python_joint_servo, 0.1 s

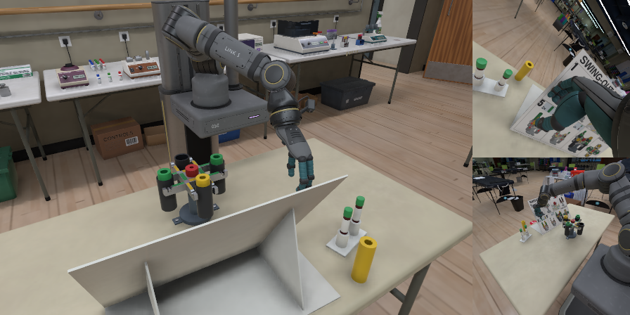R joints 48 59 65 84 -86 46 56, 632 -76 180, 0 0 -100, 96 -27 0, 46, tips 12 10 104, 18 69 105, 3 69 105. Torso joints 564. Base. Camera 1035 -455 542, -75 43 -49, 50 86 -1
arm.servo_j([0.836, 1.038, 1.129, 1.458, -1.503, 0.806, 0.970])
arm.gripper.move(0.046)
arm.move_thumb(0.012, 0.010, 0.104)
arm.move_index(0.018, 0.069, 0.105)
arm.move_middle(0.003, 0.069, 0.105)
torso.move(0.564)
base.move(0.000, 0.000, 0.000)

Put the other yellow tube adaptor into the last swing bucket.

arm.servo_j([0.611, 1.122, 1.083, 1.222, -1.500, 0.882, 0.976])
arm.gripper.move(0.047)
